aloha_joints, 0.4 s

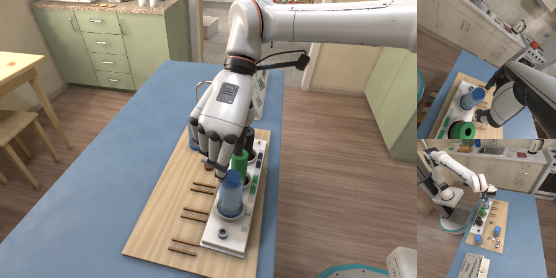R joints 22 24 76 1 108 -139, 610 -86 197, -1 0 -100, 20 98 0, 41, tips 22 24 176, 22 110 178, 9 62 105, -14 57 93, -30 56 85. Torso joints 366. Base. Camera 543 294 606, 22 -72 -66, -96 -28 -2
[0.386, 0.411, 1.321, 0.025, 1.892, -2.419, 0.30, 0.022, 0.024, 0.176, 0.022, 0.110, 0.178, 0.009, 0.062, 0.105, -0.014, 0.057, 0.093, -0.030, 0.056, 0.085, 0.366, 0.000, 0.000, 0.000]

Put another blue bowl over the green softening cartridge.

[0.482, 0.489, 1.208, 0.155, 1.672, -2.049, 0.30, 0.022, 0.023, 0.176, 0.022, 0.110, 0.178, 0.009, 0.062, 0.105, -0.014, 0.057, 0.094, -0.030, 0.055, 0.084, 0.366, 0.000, 0.000, 0.000]
